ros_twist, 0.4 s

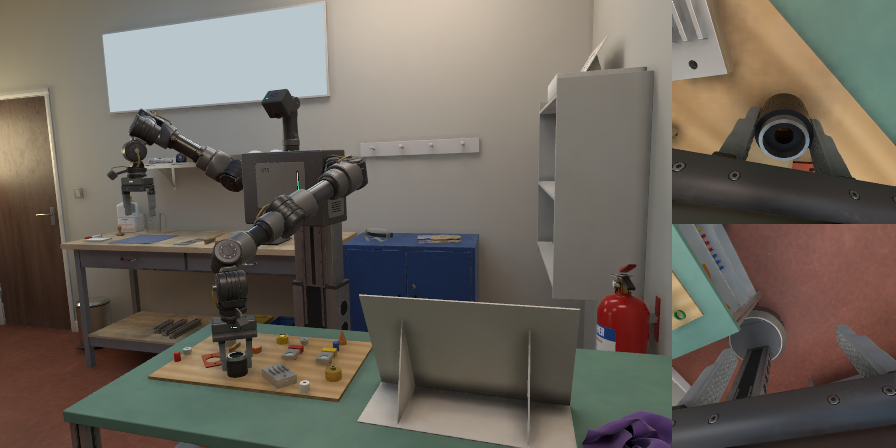R 454 -365 390, 0 0 -100, 0 -100 0, 110. L 676 217 35, 0 0 -100, 67 -75 0, 52. Base. Camera 1616 1050 557, -87 -48 -14, -48 88 -4

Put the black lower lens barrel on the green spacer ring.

right_twist: {linear: {x: 0.000, y: 0.000, z: 0.000}, angular: {x: 0.00, y: 0.00, z: 0.00}}
right_gripper: {position: 0.110}
left_twist: {linear: {x: -0.026, y: 0.043, z: 0.059}, angular: {x: 0.00, y: 0.00, z: 0.26}}
left_gripper: {position: 0.042}
cmd_vel: {linear: {x: 0.000, y: 0.000}, angular: {z: 0.000}}
